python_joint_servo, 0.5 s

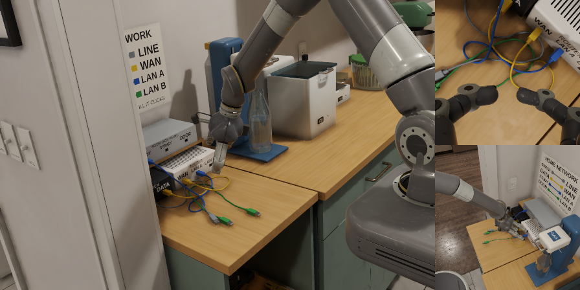R joints 15 36 10 102 4 32 22, 687 -17 101, 29 17 -94, 67 -74 7, 24, tips 0 -25 158, 30 125 157, 0 22 160, -30 125 157. Torso joints 847. Base. Camera -203 773 662, 68 -62 -38, -70 -71 -10
arm.servo_j([0.255, 0.624, 0.180, 1.782, 0.064, 0.558, 0.389])
arm.gripper.move(0.024)
arm.move_thumb(0.000, -0.025, 0.158)
arm.move_index(0.030, 0.125, 0.157)
arm.move_middle(0.000, 0.022, 0.160)
arm.move_ring(-0.030, 0.125, 0.157)
torso.move(0.847)
base.move(0.000, 0.000, 0.000)

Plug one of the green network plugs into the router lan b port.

arm.servo_j([0.445, 0.613, 0.350, 1.808, -0.002, 0.689, -0.029])
arm.gripper.move(0.023)
arm.move_thumb(0.000, -0.024, 0.158)
arm.move_middle(0.000, 0.023, 0.160)
arm.move_ring(-0.030, 0.126, 0.157)
